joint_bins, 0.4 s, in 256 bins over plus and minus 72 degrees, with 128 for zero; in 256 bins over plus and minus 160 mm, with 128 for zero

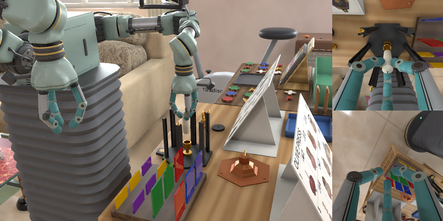R joints -8 127 6 113 -82 87 87, 366 -426 1099, 0 0 -100, 0 100 0, 23, tips 0 -20 147, 17 10 146, -17 10 146. L joints 93 19 -97 98 -119 101 -12, 484 42 929, 0 0 -100, 51 -86 0, 15, tips 0 15 145, 14 -7 146, -14 -8 145. Torso joints 360. Base. Camera 852 -962 1412, -37 84 -40, 92 38 -6

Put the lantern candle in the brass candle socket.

128 128 128 128 128 128 128 43 128 128 128 128 128 128 128 128 128 123 128 126 127 125 124 130 1 128 128 128 128 128 128 128 128 128 128 128 128 128
